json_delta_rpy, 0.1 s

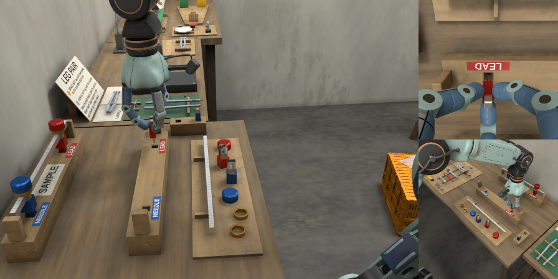R 553 -242 98, -2 -1 -100, 68 74 -2, 12, tips 0 -14 146, 12 7 145, -12 7 145. Camera 617 491 477, -21 -84 -50, -97 26 -3

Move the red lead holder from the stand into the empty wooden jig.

{"arm": {"position": {"x": 0.2, "y": 0.4, "z": -4.4}, "rotation": {"roll": 0.7, "pitch": -0.8, "yaw": 0.0}, "grip": 0.00}}
